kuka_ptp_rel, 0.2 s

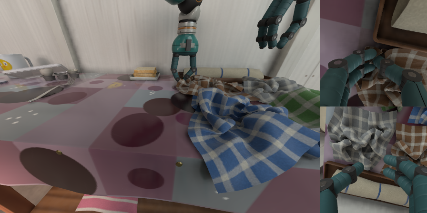R joints 118 75 -77 92 103 -94 -65, 549 -266 941, -1 -1 -100, -34 94 -1, 30, tips 0 -24 145, 12 24 146, -12 23 146. L joints 126 22 -102 52 -66 75 -29, 608 -34 817, 1 0 -100, 16 -99 0, 0, tips 0 7 145, 12 -4 146, -12 -4 146. Torso joints 375. Base. Head 6 29. Camera 184 9 925, 87 9 -48, 10 -99 0

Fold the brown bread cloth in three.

R: PTP_REL {A1 -0.19, A2 -0.87, A3 -0.10, A4 -0.07, A5 -0.25, A6 0.43, A7 2.24}
R: GRIP(31.5)
L: PTP_REL {A1 0.51, A2 2.05, A3 0.13, A4 2.58, A5 -0.13, A6 0.12, A7 -0.66}
L: GRIP(0.5)
